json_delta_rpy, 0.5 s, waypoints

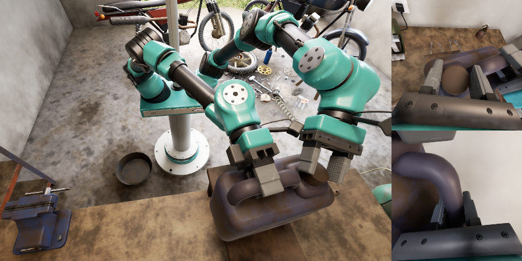R 850 137 451, 97 15 -21, 21 3 98, 24. L 828 256 449, 76 -41 -50, -36 -91 20, 48. Camera 951 -16 804, -57 9 -82, 12 99 2

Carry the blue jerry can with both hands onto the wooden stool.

{"right": {"position": {"x": -1.6, "y": 0.0, "z": 7.2}, "rotation": {"roll": -0.1, "pitch": -0.1, "yaw": 0.1}, "grip": 0.00}, "left": {"position": {"x": -0.8, "y": 0.1, "z": 3.1}, "rotation": {"roll": -0.1, "pitch": 0.1, "yaw": 0.1}, "grip": 0.40}}
